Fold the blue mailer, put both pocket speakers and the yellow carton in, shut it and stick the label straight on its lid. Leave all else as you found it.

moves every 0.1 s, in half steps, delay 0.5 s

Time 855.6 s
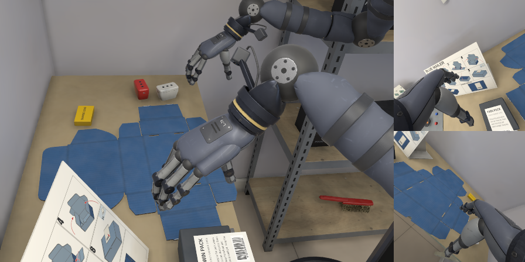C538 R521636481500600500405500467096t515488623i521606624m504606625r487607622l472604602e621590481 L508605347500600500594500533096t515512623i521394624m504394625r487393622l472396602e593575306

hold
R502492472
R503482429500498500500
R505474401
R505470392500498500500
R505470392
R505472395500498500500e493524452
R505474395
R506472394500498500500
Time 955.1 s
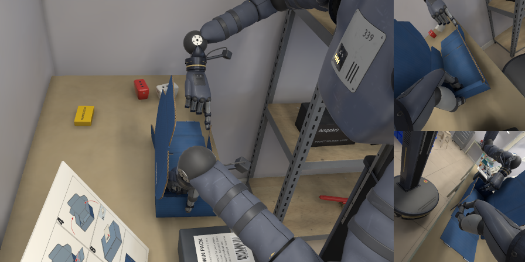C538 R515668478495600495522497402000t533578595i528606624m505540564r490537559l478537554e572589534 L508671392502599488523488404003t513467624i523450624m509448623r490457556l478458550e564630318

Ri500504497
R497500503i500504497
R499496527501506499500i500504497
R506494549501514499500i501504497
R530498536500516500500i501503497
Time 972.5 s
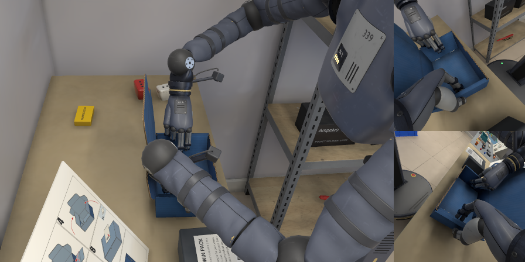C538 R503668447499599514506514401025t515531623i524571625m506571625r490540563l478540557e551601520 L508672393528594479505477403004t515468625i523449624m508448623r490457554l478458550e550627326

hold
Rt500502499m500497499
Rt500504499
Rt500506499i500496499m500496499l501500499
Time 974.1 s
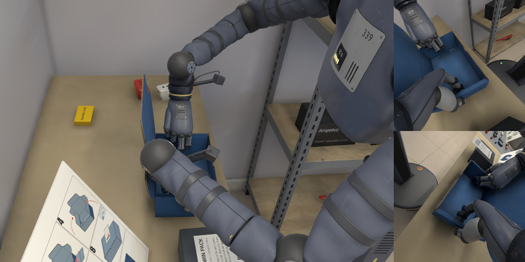C538 R504669447498596528507528404011t515536623i523562624m506563624r490541560l479540555e547601517 L508672393528594479504477403004t515468625i523450624m508449623r490457554l478458550e550626327

R500510494491500497500t503520492i499494498m500495498r500500498l500500499
R500518497486500498500t503522491i499493498m500494498l500501498
R500526497484500499500m500495499r500501498
R499530499484500499500t503522491i499496499m500497500
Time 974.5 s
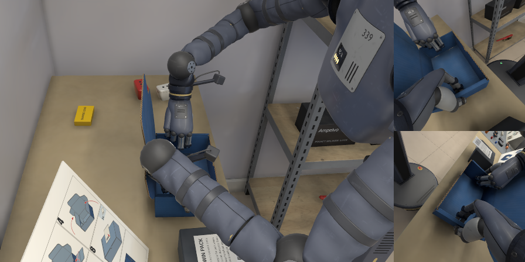C538 R504669447498596528507528404006t515538622i524559624m506560623r490542559l479541554e547601517 L508672393528593479504477403004t515469625i523450624m508449623r490457554l478458550e550626327

R499530499483500498500t503520492r499501499l500500499
R500532500486500498500t502520492i499495498m500496498
hold
R500530503497502494500r500500501
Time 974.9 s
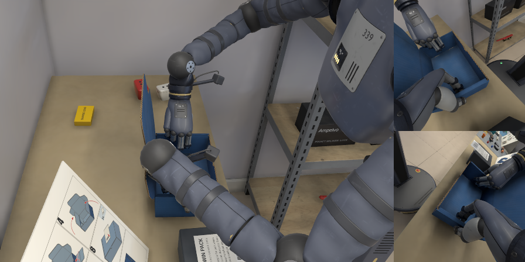C538 R504670447498598521507521403005t515538623i523557624m506558622r490542558l478541552e549601518 L508672393528594479504477403004t515469625i523450624m508449623r490457554l478458550e550626327

hold
Rt502522492
hold
hold
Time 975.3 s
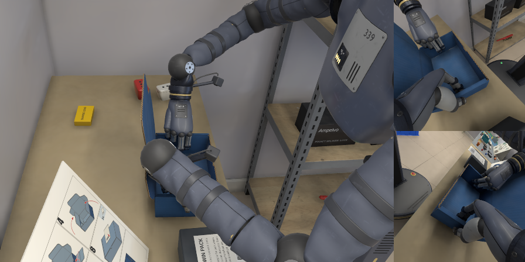C538 R503672446496599512508512401005t515534624i522554623m506555622r490544555l478542551e552602519 L508672393528594479504477403004t515468625i523450624m508449623r490457554l478458550e550626327

R500514503 L506514497
R499502501t501517494i500498500m500499500r500500501 L503506500t503472490i498509496m497509496
R497502500t501506499i500499500 L501504501t501490498i499503499m499503499
R497502500t500499500i500500499m500500499r500500499 Lt500501500i500499500m500499500r499500500
Rt500497500i500502500m500502500 Lt500502500i500498500m502498500r499500500
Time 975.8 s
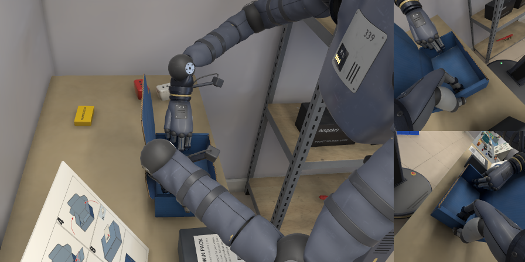C538 R503672446496599512508513401005t515534624i522554622m506554622r490544554l478542551e552602519 L508672393528594479504477403004t515468625i523450624m508449623r490457554l478458550e550626327

Rt500497500i500503500m500504500 Lt500503500i500497500m501496500r500500499
Rt500496499i500504500m500505500 Lt500503500i500496500m501496500r501500500
Ri500502500m500503500 Lt500506499i501489500m501489501r500501502l500501504
Rt500498500 Lt500502499i501488500m499489501r500501505l500501503
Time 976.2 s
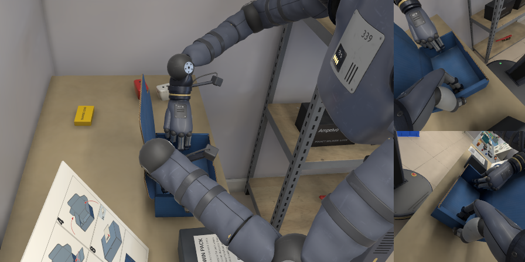C538 R503672446498599512508512401006t515534624i522555623m506555622r490544555l478542551e552602519 L508671393529593478504476403005t515469625i523449625m507449623r490457555l478458550e549626327

Ri500499500 Lt500500499i501490501m499491502r500503509l501502506
Li500495501m498496501r500502507l501501503
R500498500497500500500 L501498499501500501500t500498500r500501505
R503472503496500504500 L506480497506500514500m499499500r500500505l500500502
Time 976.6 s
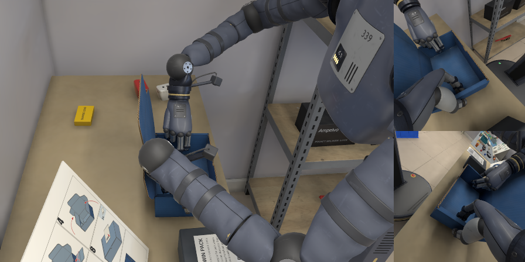C538 R503672446499599511507511401014t515530624i522558623m506559622r490544554l478542551e552602519 L508672393530593477504475403013t515473625i523445624m509444623r490456554l478458550e549626328

R507444504495500511500t500499500i500503501m500502501r500498504l500499501 L508462497511498529500
R511430502495500514500i501506502m500504502l501498505 L513454495513498536500
R512432511495504511500t500496500i501509502m500508502r500498507l501498505 L517452494513500536500r500501500l500500502
R502446554495516506500t500488500i501517502m500516502r500499503 L514454494514500535500
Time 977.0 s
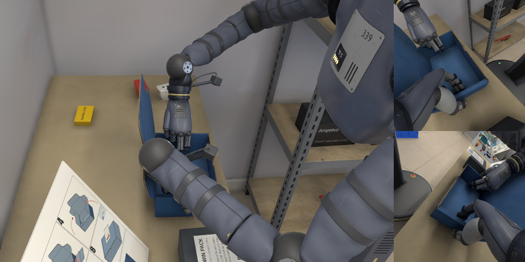C538 R503672446499599511507511401016t515528624i522558623m506560622r490544554l478542551e552602519 L508672393530593477504475403025t515474624i524434625m508434625r490459563l478460556e549626328

R491464601496530502500t500480500i501523501m500522502r500497504 L511458494514496532500l501501502
R483476618496536499500t500480500i500521500m500521501r500498504l500500502 L508462483512482517500t501495499i500502499m499502499r500500499l501500500
R481480614496538499500i500514500 L505464472510468501500t500499500i500501500m499501500r500499500l501500500
R477484601497538500500 L502466466512460493500t501496500i500502500
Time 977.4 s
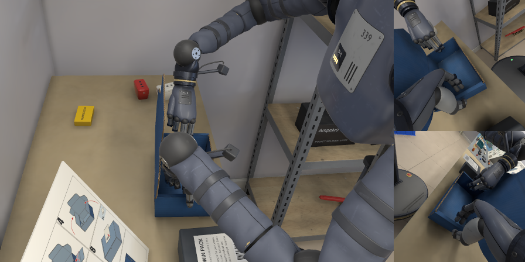C538 R504660447491599507506508401020t515527624i523562624m506562623r490542558l478540553e555597524 L509664393510598484509484402024t515473624i524434625m507433625r490459567l478460558e555627321

R475488591499536499500r500501501l500500502 L497468465514458491500t501494499i500503500m500502500r500500498l500500498
R474492580499536499500r500501501 L496468466512458493500t500501500i500499500m500500501r499500500l500500501
R475496570496538499500r500501501 L495468470512460493500i500499500l500500501
R468500558496538499500r500500501l501500501 L492468473512460493500r500500501e527508501
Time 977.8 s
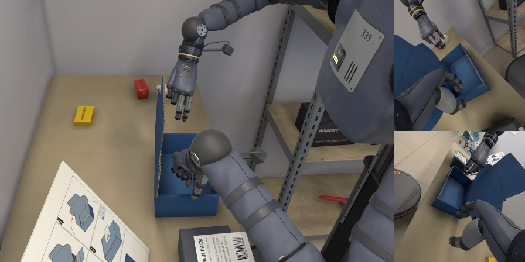C538 R502652467491599506484505401063t515508624i524585625m506586625r490539563l478539557e566584534 L511655390493600494520495402022t515471624i524435625m506434624r490460566l479461559e564628312

R458506545499536499500 L489468476511458491500
R432514529499536499500 L487468479511458491500
R407522517497538500500e454552479 L485466481512460493500
R388526508497538500500 L482464484512460493500
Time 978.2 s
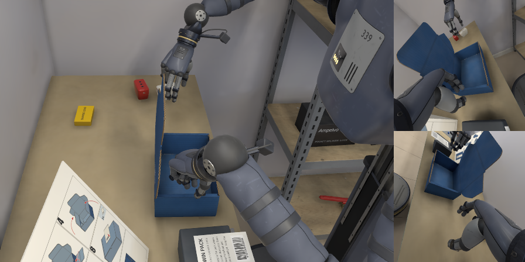C538 R497650486494600506458503409070t515504624i524589626m506589625r490540565l478539559e573573539 L510647383500600502548502413018t515468624i524436625m506435625r490460565l479461559e571628307

R380524500497536500500 L478462485512460493500
R382522488499536499500 L475462485511458494500
R386520481500538500500 L474466484510458493500
R394514475499538501500 L473474485511460491500
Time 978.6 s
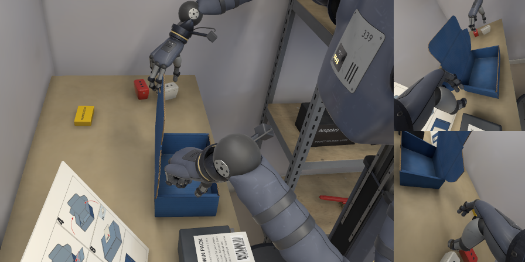C538 R485652495496600505434501425070t515504624i524589626m506589625r490540566l479539560e572575538 L508640378503599512573506432022t515472624i524435625m506434626r490460566l479461560e576630308

R401510471499536501500 L470484485512460493500
R404508468499536501500 L467494491512458493500
R404508468499538499500 L465500497512458493500
R403506467499538499500e418502415 L459506503512460493500
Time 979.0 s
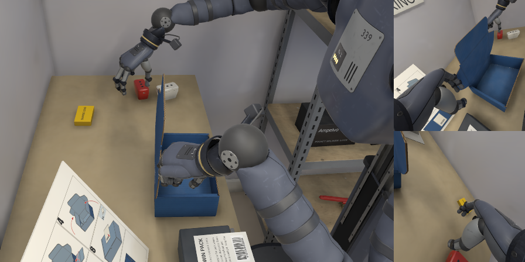C538 R461657494499600503416501445070t515504624i524589626m506589625r490540566l479539560e557589529 L504632376503597523591507458022t515472624i524435625m506434626r490460566l479461560e576631312

R407506468499534501500 L458510507511462494500
R441510478500522503500 L473506505506476497500
R481516491501508501500
R500510500
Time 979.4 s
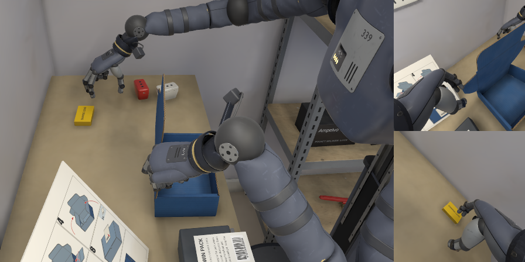C538 R439659489500600501404500470070t515504624i524589626m506589625r490540566l479539560e541596516 L497629374501595533599503488022t515472624i524435625m506434626r490460566l479461560e573634318

R503504500
hold
hold
hold
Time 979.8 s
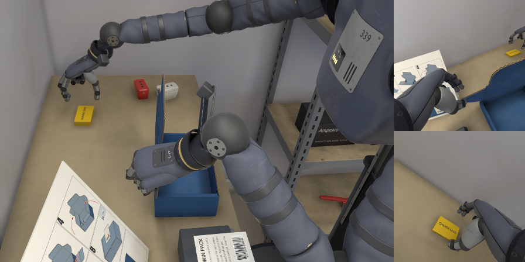C538 R424661483500600499400500491070t515504624i524589626m506589625r490540566l479539560e526596499 L489630374496592538599500510022t515472624i524435625m506434626r490460566l479461560e571636327

hold
R501498501 L501500501
R504496501
hold
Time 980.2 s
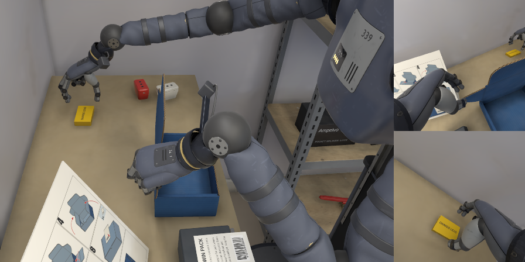C538 R424662483500600500400500490070t515504624i524589626m506589625r490540566l479539560e525597498 L490630375496592538599500510022t515472624i524435625m506434626r490460566l479461560e571636327

hold
hold
R499520499
R496542499
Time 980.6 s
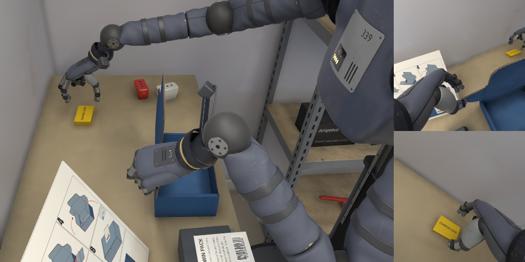C538 R424662483500600500400500490070t515504624i524589626m506589625r490540566l479539560e525597498 L490630375496592538599500510022t515472624i524435625m506434626r490460566l479461560e571636327

R499552499
R499550499
R500548500
R501540501
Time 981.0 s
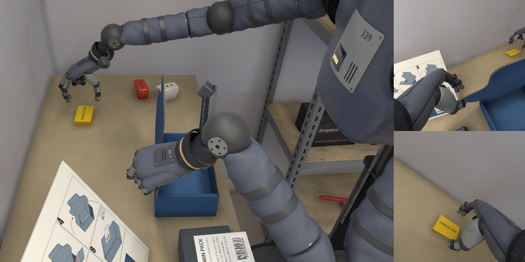C538 R425662483500600500400500490070t515504624i524589626m506589625r490540566l479539560e526597499 L490630375496592538599500510022t515472624i524435625m506434626r490460566l479461560e571636327

R501524501
hold
R500500500
Rt500505500i500496500m500496500
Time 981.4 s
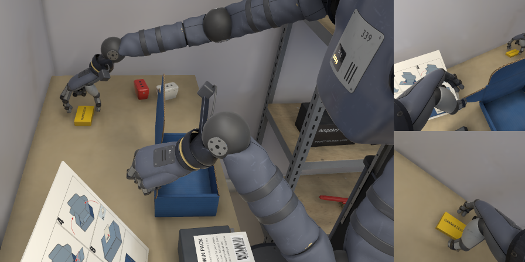C538 R424673483500600500400500490070t515504624i524589626m506589625r490540566l479539560e524600492 L490630375496592538599500510022t515472624i524435625m506434626r490460566l479461560e571636327

Rt500506500m500495500
Ri500496500m500495500
Rt500505500i500496500m500495500
Rt500505500i500495500m500495500
Rm500495500
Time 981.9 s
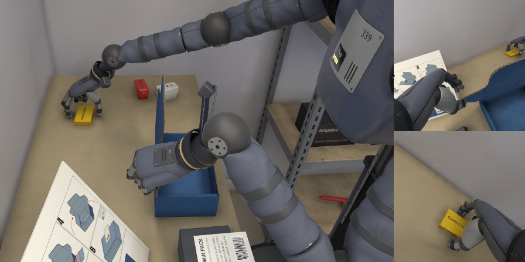C538 R424677483500600500400500490070t515504624i524589626m506589625r490540566l479539560e523601488 L490630375496592538599500510022t515472624i524435625m506434626r490460566l479461560e571636327

Rt500504500i500495500m500495500
Rt500504500i500495500m500495500
Rt500504500i500495500m500495500
Rt500499500i500495500m501500500
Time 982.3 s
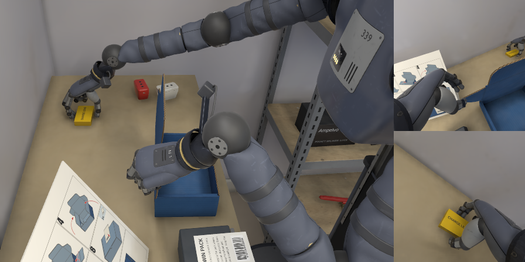C538 R424677483500600500400500490060t515510624i524585626m506584625r490540566l479539560e523601488 L490630375496592538599500510022t515472624i524435625m506434626r490460566l479461560e571636327

Rt500501500i500499500m500499500
Rt500506499i500498499m500498499r500500499l500500499
Rt501511499i500497499m500495499r500500497l500500497
Rm500496499
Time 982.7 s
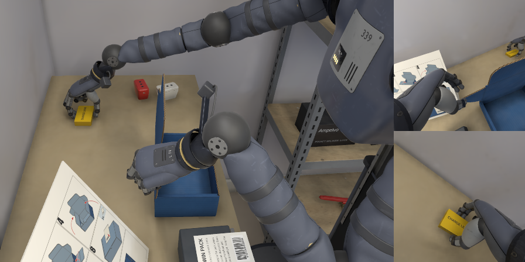C538 R424677483500600500400500490049t515514624i524579626m506578625r490540566l479539560e523601488 L490630375496592538599500510022t515472624i524435625m506434626r490460566l479461560e571636327

Ri499496500m500495499r500500497
Rr500500497l501501498
Rt500508499i499495500l501501498
Rr500500497l501501498
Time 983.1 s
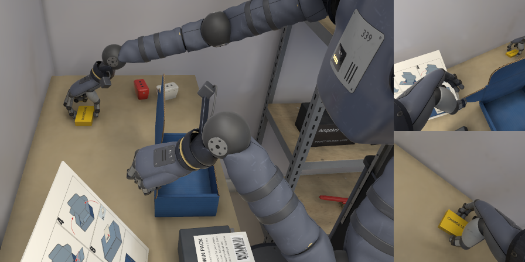C538 R424677483500600500400500490048t515514624i524577626m506577625r490540566l479539559e523601488 L490630375496592538599500510022t515472624i524435625m506434626r490460566l479461560e571636327

Rr500500497l500500498
R500494500
R499468499t500509499i500496499r500501497l500500498
R500440500
R504438501500494500500
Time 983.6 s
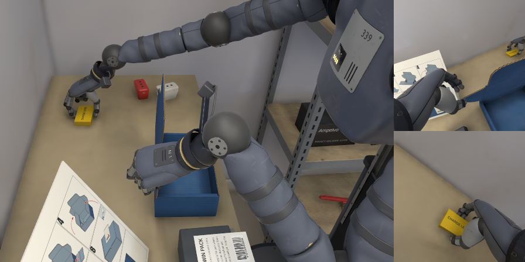C538 R424677483500600500400500490046t515516624i523576626m506576625r491540561l479540555e523601488 L490630375496592538599500510022t515472624i524435625m506434626r490460566l479461560e571636327

R511454502499488499500r499501499l500501499
R530470503499478499500
R553480505500472500500e543496565
R578484507500468500500r500502499l500501499
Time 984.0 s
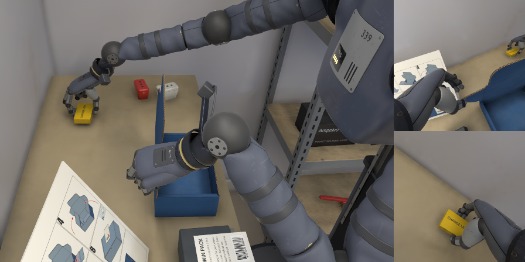C538 R424673483500600500400500490046t515515624i524576625m506576625r491540558l479540553e523600490 L490630375496592538599500510022t515472624i524435625m506434626r490460566l479461560e571636327

R601486506499468499500
R615488506499468499500
R623490503500468500500
R626490500500468500500
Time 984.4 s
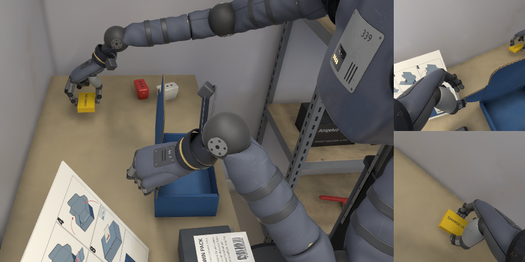C538 R429664484500600500402500479046t515516624i524576625m506576625r490541557l479541552e527598499 L490630375496592538599500510022t515472624i524435625m506434626r490460566l479461560e571636327

R624490499499466499500
R616488493499466499500
R604486488499468499500e557450542
R595484477499468499500e544450532
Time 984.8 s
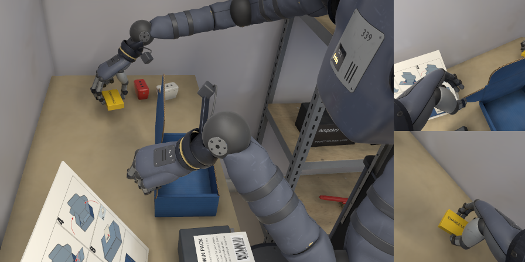C538 R450661485500600501410500457046t515516624i524576625m506576625r490543556l478542551e543597517 L490630375496592538599500510022t515472624i524435625m506434626r490460566l479461560e571636327

R592480469499468499500
R592476457499468499500
R590476450499468499500
R582478442499468499500
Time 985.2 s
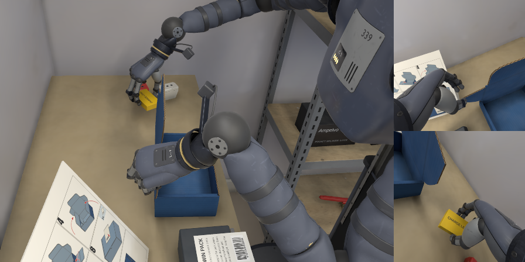C538 R476659484499600501423500436046t515516624i524576625m506576625r490543556l478542551e561589531 L490630375496592538599500510022t515472624i524435625m506434626r490460566l479461560e571636327

R570484434500468497500
R548490422500468497500
R527496413500468500500
R509500396500468500500
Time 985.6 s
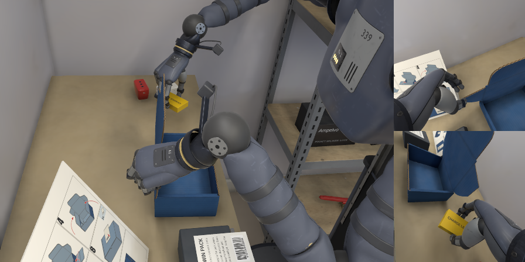C538 R496654477499600500440500420046t515516624i524576625m506576625r490543556l478542551e570579537 L490630375496592538599500510022t515472624i524435625m506434626r490460566l479461560e571636327

R496504384499468499500
R486504377499468499500
R482506379500468500500e414572422
R481506392500468500500e418552424
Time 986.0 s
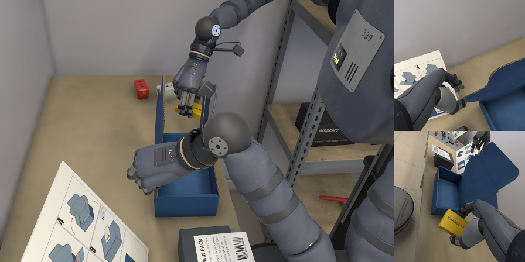C538 R509651462500600500461500408046t515516624i524576625m506576625r490543556l478542551e571578538 L490630375496592538599500510022t515472624i524435625m506434626r490460566l479461560e571636327

R482506414500470500500
R488510448499474501500
R495514476499482501500
R498526493500490500500
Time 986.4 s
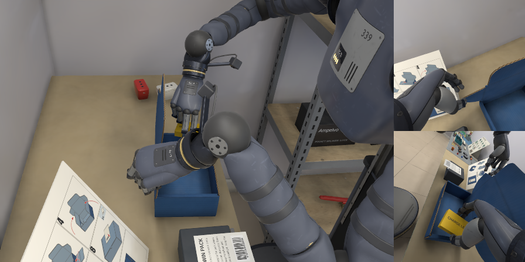C538 R508652437501600500484500401046t515516624i524576625m506576625r490543556l478542551e558595527 L490630375496592538599500510022t515472624i524435625m506434626r490460566l479461560e571636327

R501538499
R500554500
R500562500
R500570500
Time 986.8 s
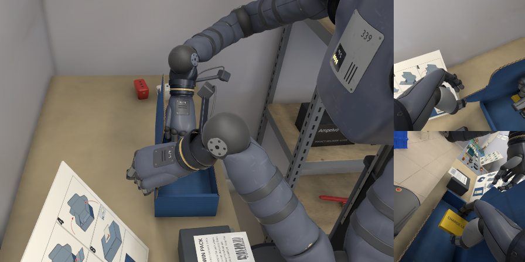C538 R505654421500600501505501400046t515516624i524576625m506576625r490543556l478542551e543604512 L490630375496592538599500510022t515472624i524435625m506434626r490460566l479461560e571636327

R501570501
R501550501
R500526500
hold
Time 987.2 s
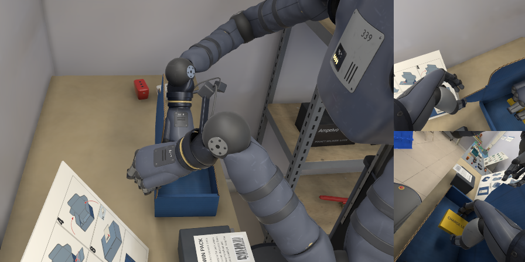C538 R505664421501600501508501400046t515516624i524576625m506576625r490543556l478542551e543607509 L490630375496592538599500510022t515472624i524435625m506434626r490460566l479461560e571636327

hold
hold
R500500500t501504500i500498500m500498500
Rt499500500i500499500m500499500
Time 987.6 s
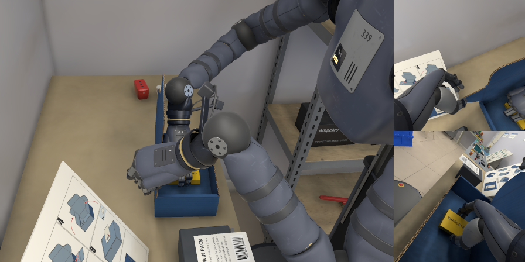C538 R505676421501600501508501400046t515516624i524576625m506576625r490543556l478542551e545611506 L490630375496592538599500510022t515472624i524435625m506434626r490460566l479461560e571636327

Rt500498500i500502500m500502500
Rt500497500i500503500m500503500
Rt500497500i500504500m500504500
Rt500494500i500507500m500507500r500499502l500499501
Rt500496500r500497503l501497503
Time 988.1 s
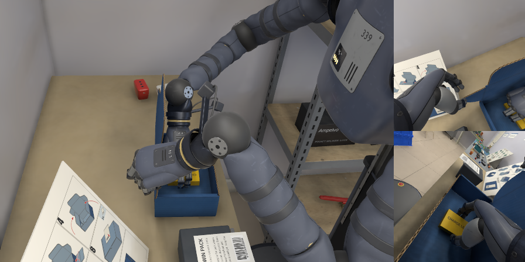C538 R505677421500600501508501400046t515515624i524576625m506576625r490543556l478542551e546612506 L490630375496592538599500510022t515472624i524435625m506434626r490460566l479461560e571636327

Rr500498506l500499504
Rm500502500r500499504l500499503
Ri500501500r500500503l500501504
R500478500r500500502l501499504
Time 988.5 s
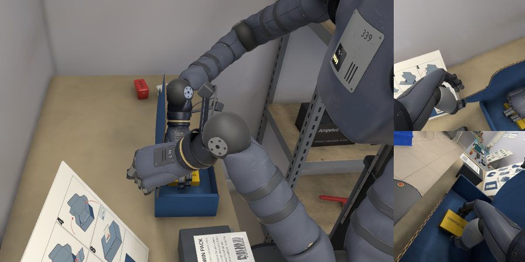C538 R505677421500600501508501400053t515512624i524580625m506580625r490543556l478542551e546612506 L490630375496592538599500510022t515472624i524435625m506434626r490460566l479461560e571636327

R500442500r500500502l501499504
R499420501r500500502
R501420501r500500502
R501430501500502500500t500499500i500501500m500501500r500500502
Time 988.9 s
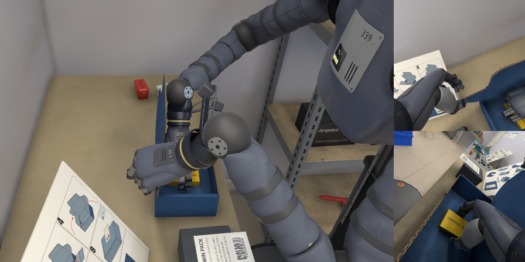C538 R505677421500600501508501400062t515508624i524585625m506585625r490541561l478540555e546612506 L490630375496592538599500510022t515472624i524435625m506434626r490460566l479461560e571636327

R501442501500504500500r500500502
R511452521500510500500
R529460557500522500500
R537470592500532500500
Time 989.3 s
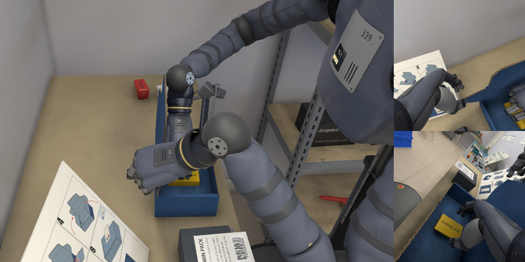C538 R505664421500600501508501400062t515508624i524585625m506585625r490540564l479539559e544608509 L490630375496592538599500510022t515472624i524435625m506434626r490460566l479461560e571636327

R538478615500534500500
R521490618500534500500
R495504608500534500500
R478516600500534500500
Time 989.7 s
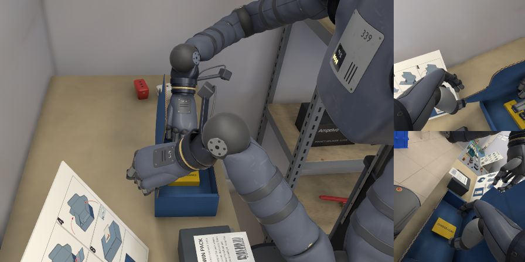C538 R506652424500600501502501400064t515508624i524586625m506586625r490540566l479539559e544604513 L490630375496592538599500510022t515472624i524435625m506434626r490460566l479461560e571636327

R471526601500534500500
R468532604500534500500
R468532607500534500500
R467526606501534499500
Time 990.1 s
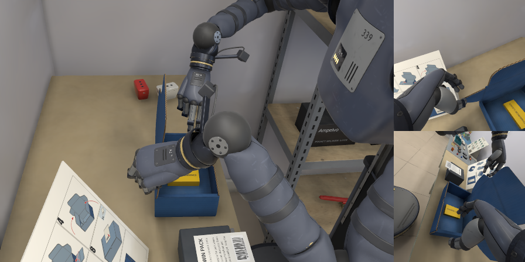C538 R512648448499600501476500403064t515507624i524586625m506586625r490540566l479539559e562590531 L490630375496592538599500510022t515472624i524435625m506434626r490460566l479461560e571636327

R465516602503534500500
R459508596501534501500
R452502592501532501500
R444500587500532500500
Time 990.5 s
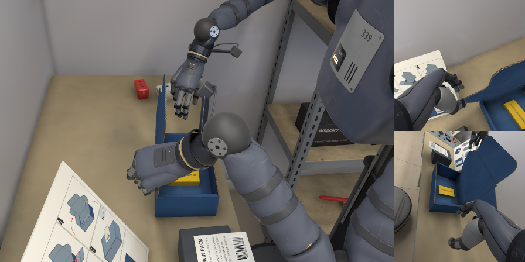C538 R506654470499600500453500412064t515507624i524586625m506586625r490540566l479539559e572578538 L490630375496592538599500510022t515472624i524435625m506434626r490460566l479461560e571636327

R433498583500534500500
R423498579501534501500e477520492
R415496574501534501500
R408494570501534501500
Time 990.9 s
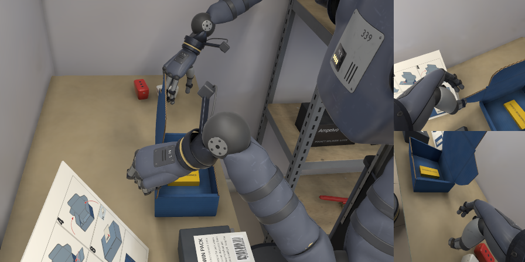C538 R497657492500600501432500427064t515507624i524586625m506586625r490540566l479539559e576572540 L490630375496592538599500510022t515472624i524435625m506434626r490460566l479461560e571636327

R405492567501534501500
R424498552501526501500
R463510525503514500500
R492514503
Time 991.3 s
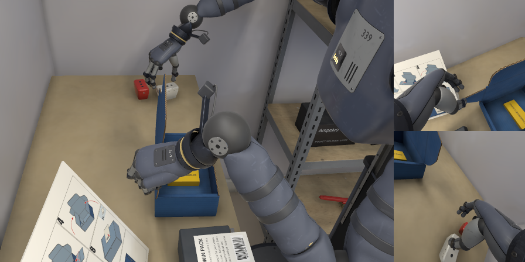C538 R482657509500600501416500446064t515507624i524586625m506586625r490540566l479539559e573574539 L490630375496592538599500510022t515472624i524435625m506434626r490460566l479461560e571636327

R501508499501500501500
hold
hold
hold
